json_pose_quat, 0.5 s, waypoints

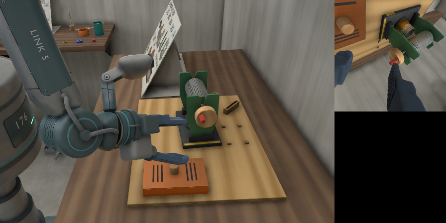R 595 -160 1002, 71 57 -41, -8 64 76, 65. Base. Camera 569 -651 1362, 1 84 -55, 100 -3 -4
{"arm": {"position": [0.595, -0.160, 1.002], "rotation": [0.362, 0.129, 0.831, 0.402], "gripper": 0.065}, "base": [0.000, 0.000, 0.000]}

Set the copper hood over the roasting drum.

{"arm": {"position": [0.559, -0.173, 0.973], "rotation": [0.418, -0.061, 0.886, 0.191]}}
